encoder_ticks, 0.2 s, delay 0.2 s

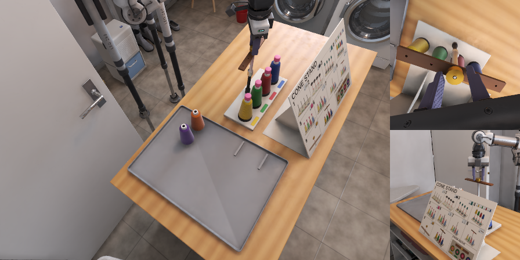R joints -75 109 80 86 71 101 104, 712 260 263, 0 0 -100, -88 48 0, 37. Torso joints 682. Base. Camera 1192 -191 820, -48 17 -86, 50 86 -11
1200,3293,2959,3023,2857,3195,3231,37,682,0,0,2048

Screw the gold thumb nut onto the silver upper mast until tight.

1194,3339,3009,3021,2808,3152,2677,37,682,0,0,2048
